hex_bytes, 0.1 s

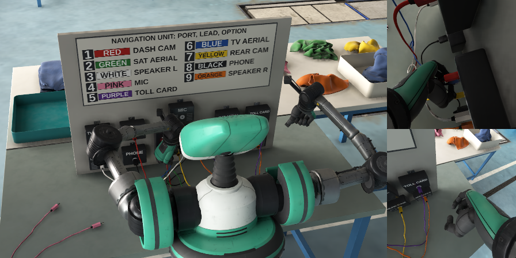R 389 1015 1501, -42 91 1, 56 25 79, 9, tips 18 30 106, 17 65 108, 7 43 74, -10 40 66, -22 39 59. L -54 1196 1524, 38 79 49, 76 -57 33, 0, tips 15 -36 105, 19 -57 107, 6 -46 63, -10 -43 56, -22 -42 50. Base. Camera 1272, 2 57 82, 100 -3 0

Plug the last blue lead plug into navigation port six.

800800800800800800E63800800800800800800800800800800800800800800800800800800800800800FFF800800800800800800800800800800800800800800800800800800
